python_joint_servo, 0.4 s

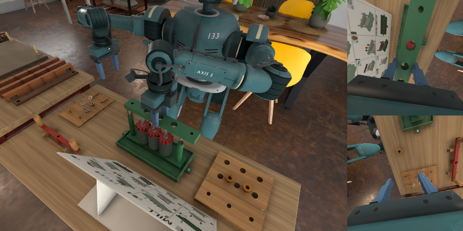R joints 98 79 -76 131 -74 106 -26, 313 -306 1028, 0 0 -100, 99 -17 0, 67. L joints 100 11 -81 78 97 -102 -32, 482 7 1047, 0 0 -100, -99 17 0, 40. Torso joints 357. Base. Camera 846 181 1475, -66 -24 -72, -38 92 5
right.servo_j([1.718, 1.370, -1.322, 2.278, -1.291, 1.844, -0.454])
right.gripper.move(0.067)
left.servo_j([1.740, 0.198, -1.414, 1.357, 1.696, -1.787, -0.555])
left.gripper.move(0.040)
torso.move(0.357)
base.move(0.000, 0.000, 0.000)

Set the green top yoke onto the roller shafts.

right.servo_j([1.715, 1.375, -1.324, 2.283, -1.294, 1.839, -0.455])
left.servo_j([1.717, 0.159, -1.431, 1.307, 1.668, -1.759, -0.573])
left.gripper.move(0.030)
torso.move(0.359)
